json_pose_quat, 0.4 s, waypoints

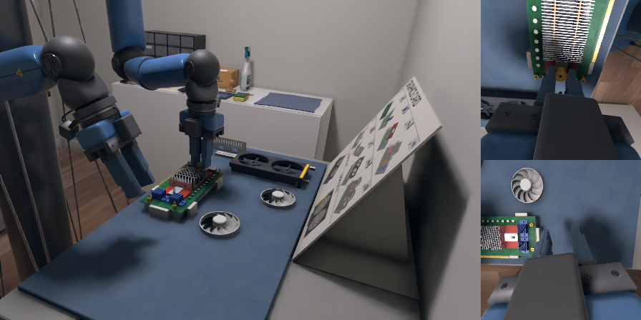R 399 -162 969, 46 8 -88, 17 -99 0, 34. L 389 83 915, 0 0 -100, -100 10 0, 20. Base. Camera 738 -577 1253, -32 86 -41, 93 37 6
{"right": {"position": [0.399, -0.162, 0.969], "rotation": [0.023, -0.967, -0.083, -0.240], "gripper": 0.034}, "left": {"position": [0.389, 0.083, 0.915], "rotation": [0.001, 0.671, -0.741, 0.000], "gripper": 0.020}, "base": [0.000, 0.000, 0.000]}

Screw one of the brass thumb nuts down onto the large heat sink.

{"left": {"position": [0.389, 0.082, 0.914], "rotation": [0.001, 0.609, -0.793, 0.000], "gripper": 0.035}}
